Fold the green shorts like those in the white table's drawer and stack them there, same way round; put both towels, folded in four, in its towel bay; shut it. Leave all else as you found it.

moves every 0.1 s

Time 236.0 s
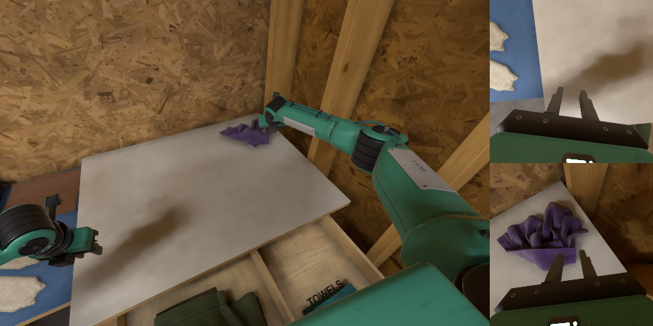C543 R525643459496582557600500506033e578583350 L397643316494597525598500521033e344574230 E480543

R502514505504509500500
R501512503502505500500
R501510501
R501509500
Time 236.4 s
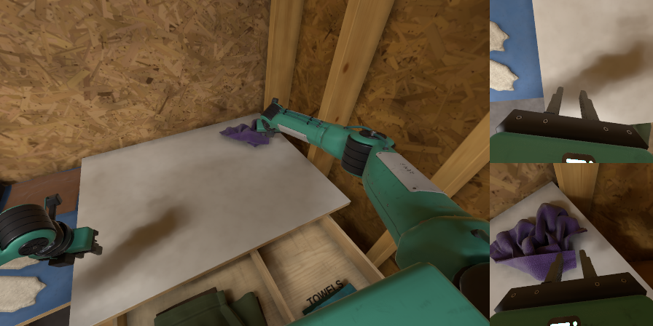C543 R526650461502580560600500497033e574586350 L397643316494597525598500521033e344574230 E480543

R501509500
R500508499
R500509499
R501509499
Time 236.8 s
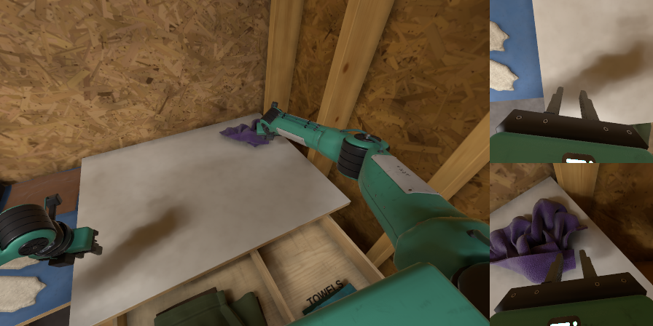C543 R526654462502580560600500497033e571588350 L397643316494597525598500521033e344574230 E480543

R500509499
R501508500
R501508500
hold
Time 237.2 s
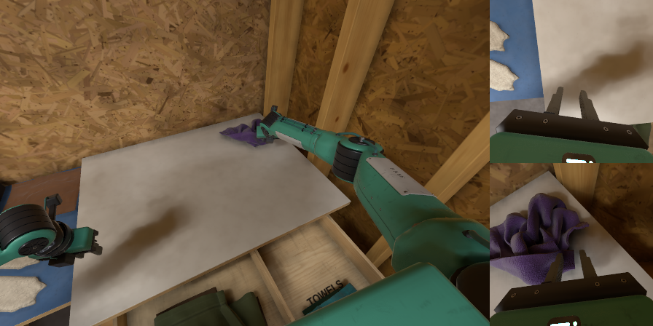C543 R526658462501580560600500498033e569590350 L397643316494597525598500521033e344574230 E480543

R501502498
hold
hold
R499501498500500500490
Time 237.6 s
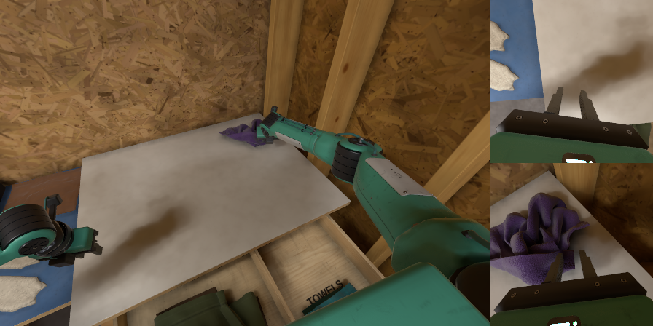C543 R526658462501580560600500498033e569590350 L397643316494597525598500521033e344574230 E480543

R498501499
hold
R500501498
hold
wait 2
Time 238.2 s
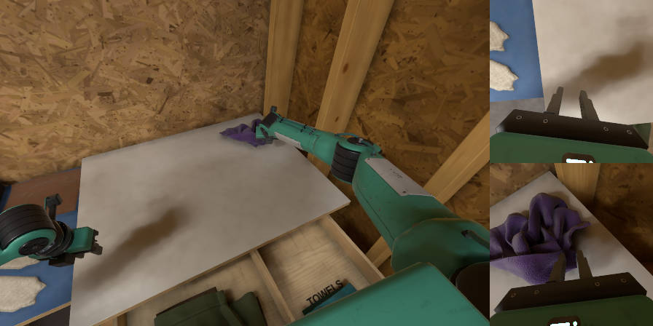C543 R525658462501580561600501497023e568590350 L397643316494597525598500521033e344574230 E480543

hold
R499501498499500499490
R498501498
hold
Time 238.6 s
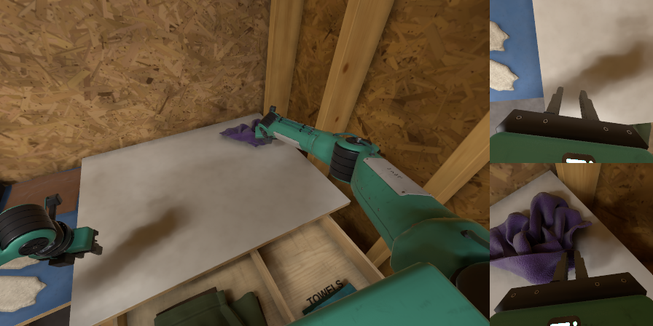C543 R524658462502580560600500497013e567590350 L397643316494597525598500521033e344574230 E480543

R500502499500500500500
hold
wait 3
R500501498500500500494
R500501498500500500494
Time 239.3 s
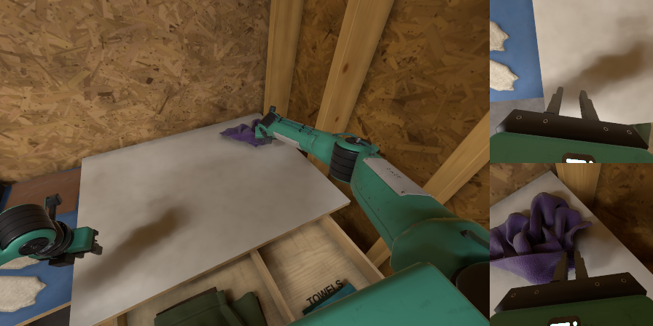C543 R524658463502580560600500497013e567590350 L397643316494597525598500521033e344575230 E480543

R499502498499500500494
hold
R499501498500500500494
hold
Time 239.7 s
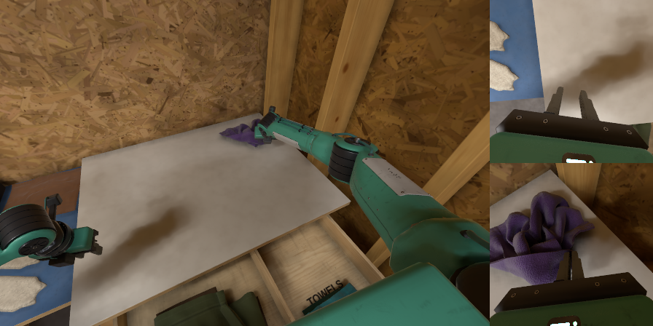C543 R524658462502580560600500497004e567590350 L397643316494597525598500521033e344574230 E480543

hold
hold
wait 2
R501496496e501495502
R502491492
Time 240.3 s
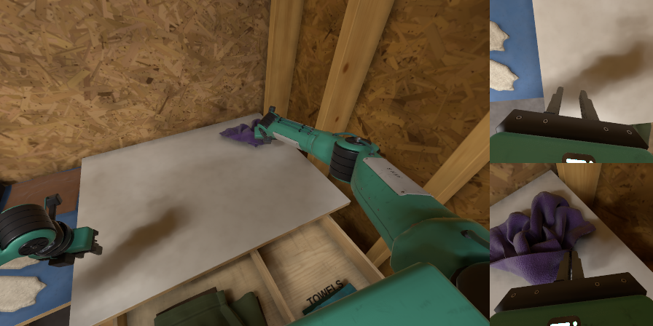C543 R524658462502580560600500497004e568589350 L397642316494597525598500521033e344574230 E480543

R502488491
R502487491
R502487491
R501487491
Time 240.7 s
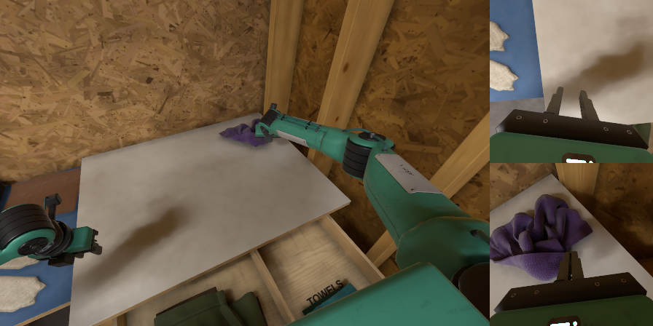C543 R524653458502580560600500497003e575586350 L397642316494597525598500521033e343574230 E480543

R501488492
R502489492
R502492495
hold
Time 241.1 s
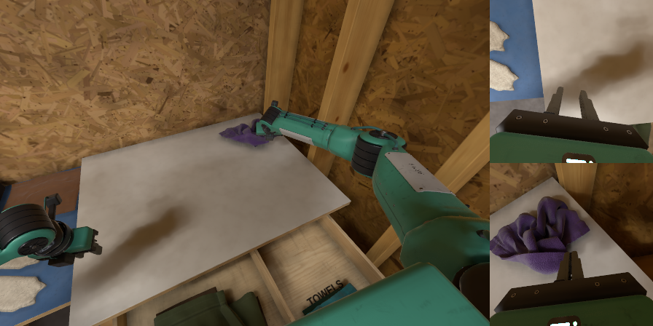C543 R525649456502580560600500497003e580585349 L397642316494597525598500521033e343574230 E480543

hold
hold
R496498492499499500500
R493497485499497500500
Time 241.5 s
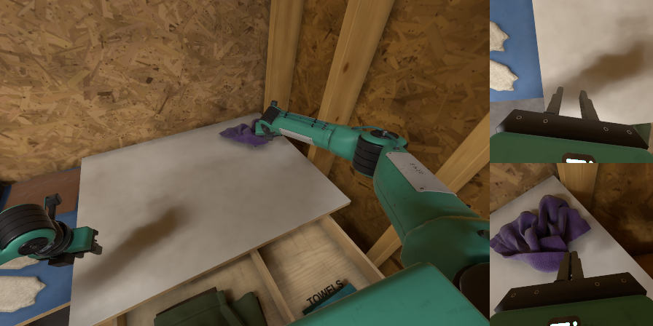C543 R524648453501580559600500499003e580585349 L397642316494597525598500521033e344574230 E480543

R493496484499497500500
R492496484499497500500
R492497484499497500500
R492497484498497500500
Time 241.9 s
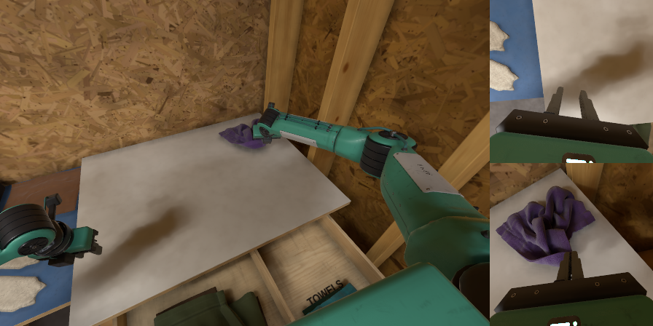C543 R520647447498581558600500503003e584584348 L397642316494597525598500521033e343574230 E480543

R491496484498496500500
R492496484499496500500
R493497483499497500500
R492497483499497500500e503496500
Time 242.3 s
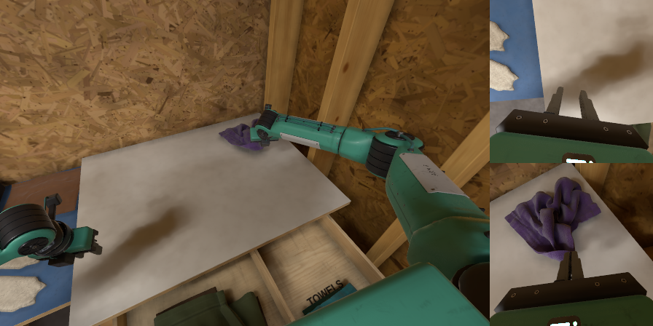C543 R516646440496582556600499509003e588584347 L397642316494597525598500521033e343574230 E480543

R492497484498497500500
R492496484498497500500
R492496484499497500500
R492496484499496500500
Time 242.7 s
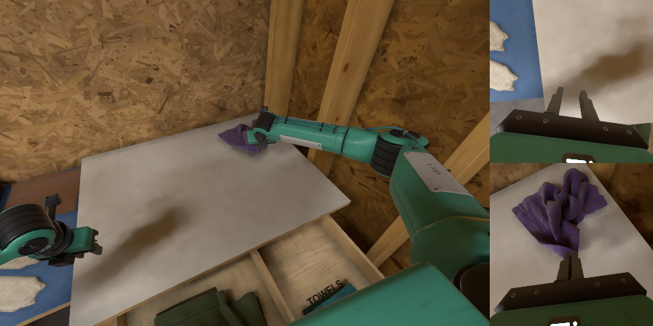C543 R513645433493584555599499513003e590583347 L397642316494597525598500521033e344574230 E480543

R492496484498496500500
R492496484498497500500
R492496484499497500500
R492497484499497500500
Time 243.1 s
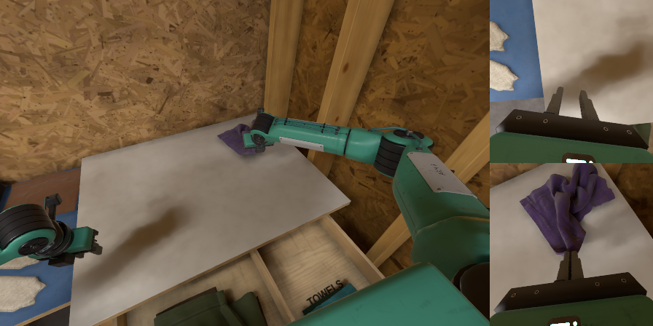C543 R509644426490585552598500519003e591582347 L397642316494597525598500521033e344574230 E480543

R490498484499497500500
R488499483499497500500
R487499482499497500500
R487499482499497500500
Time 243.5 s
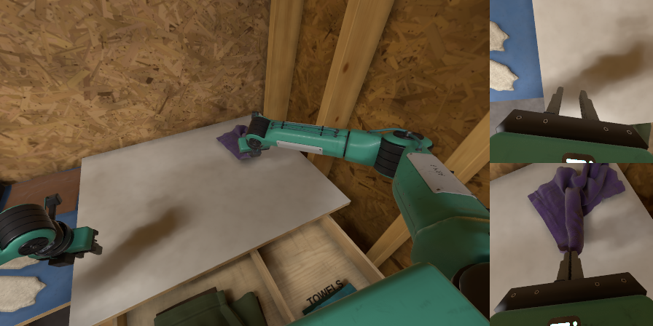C543 R503643419488586550597500523003e591583346 L397642316494597525598500521033e344574230 E480543

R487499483499497500500e495499502
R487499483499497500500e495498502
R487499483499497500500
R487499482499497500500
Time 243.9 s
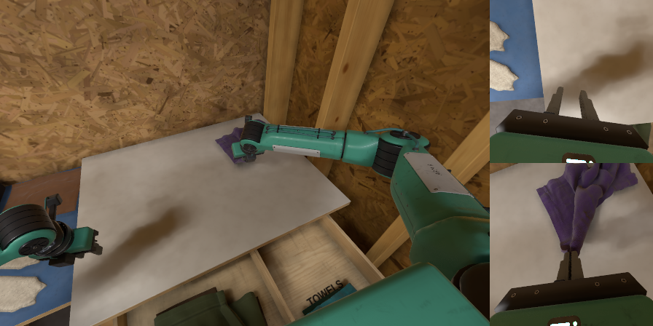C543 R497644412486586549596500528003e590583347 L397643316494597525598500521033e344574230 E480543

R487499482500497500500
R487499482500497500500
R487499482499497499500
R487499483499496499500
